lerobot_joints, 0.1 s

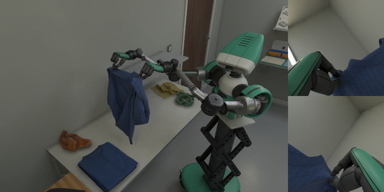R joints 83 18 -11 48 63 -47 -34, 760 -235 643, 73 35 -59, 53 25 81, 0, tips 14 31 124, 18 43 123, 6 45 63, -10 43 56, -22 42 51. L joints 99 4 -70 77 2 -88 68, 633 -32 645, 79 20 -57, -56 -14 -82, 0, tips 13 -34 124, 17 -50 125, 6 -45 63, -10 -43 56, -22 -42 51. Torso joints 377. Base. Camera 888 982 1170, -22 -82 -53, -96 27 -2
{"right_j1.pos": 83.2, "right_j2.pos": 18.4, "right_j3.pos": -11.3, "right_j4.pos": 47.5, "right_j5.pos": 62.7, "right_j6.pos": -47.1, "right_j7.pos": -33.7, "right_grip.pos": 0, "right_thumb_x.pos": 13.8, "right_thumb_y.pos": 30.6, "right_thumb_z.pos": 124.4, "right_index_x.pos": 18.2, "right_index_y.pos": 43.4, "right_index_z.pos": 123.0, "right_middle_x.pos": 6.1, "right_middle_y.pos": 44.8, "right_middle_z.pos": 63.1, "right_ring_x.pos": -10.1, "right_ring_y.pos": 42.6, "right_ring_z.pos": 55.7, "right_little_x.pos": -22.0, "right_little_y.pos": 41.7, "right_little_z.pos": 50.9, "left_j1.pos": 98.7, "left_j2.pos": 4.2, "left_j3.pos": -70.0, "left_j4.pos": 76.9, "left_j5.pos": 1.5, "left_j6.pos": -87.9, "left_j7.pos": 68.2, "left_grip.pos": 0, "left_thumb_x.pos": 12.6, "left_thumb_y.pos": -34.4, "left_thumb_z.pos": 124.3, "left_index_x.pos": 16.8, "left_index_y.pos": -49.9, "left_index_z.pos": 125.2, "left_middle_x.pos": 6.4, "left_middle_y.pos": -44.8, "left_middle_z.pos": 62.9, "left_ring_x.pos": -10.0, "left_ring_y.pos": -43.2, "left_ring_z.pos": 55.8, "left_little_x.pos": -21.8, "left_little_y.pos": -41.6, "left_little_z.pos": 51.0, "t1.pos": 377.2, "forward.pos": 0.0, "left.pos": 0.0, "turn_left.pos": 0.0}

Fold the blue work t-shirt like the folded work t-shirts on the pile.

{"right_j1.pos": 74.3, "right_j2.pos": 21.9, "right_j3.pos": -10.0, "right_j4.pos": 60.1, "right_j5.pos": 62.4, "right_j6.pos": -48.6, "right_j7.pos": -29.1, "right_grip.pos": 0, "right_thumb_x.pos": 17.4, "right_thumb_y.pos": 53.1, "right_thumb_z.pos": 116.9, "right_index_x.pos": 21.1, "right_index_y.pos": 26.9, "right_index_z.pos": 114.6, "right_middle_x.pos": 6.1, "right_middle_y.pos": 44.8, "right_middle_z.pos": 63.1, "right_ring_x.pos": -10.5, "right_ring_y.pos": 42.0, "right_ring_z.pos": 56.2, "right_little_x.pos": -21.6, "right_little_y.pos": 41.7, "right_little_z.pos": 50.9, "left_j1.pos": 97.1, "left_j2.pos": 5.2, "left_j3.pos": -72.4, "left_j4.pos": 83.2, "left_j5.pos": 1.0, "left_j6.pos": -92.9, "left_j7.pos": 70.9, "left_grip.pos": 0, "left_thumb_x.pos": 17.0, "left_thumb_y.pos": -55.6, "left_thumb_z.pos": 116.9, "left_index_x.pos": 20.7, "left_index_y.pos": -29.8, "left_index_z.pos": 116.0, "left_middle_x.pos": 6.4, "left_middle_y.pos": -44.3, "left_middle_z.pos": 63.2, "left_ring_x.pos": -10.0, "left_ring_y.pos": -42.8, "left_ring_z.pos": 55.7, "left_little_x.pos": -21.2, "left_little_y.pos": -41.0, "left_little_z.pos": 51.5, "t1.pos": 377.3, "forward.pos": 0.0, "left.pos": -0.1, "turn_left.pos": 0.0}
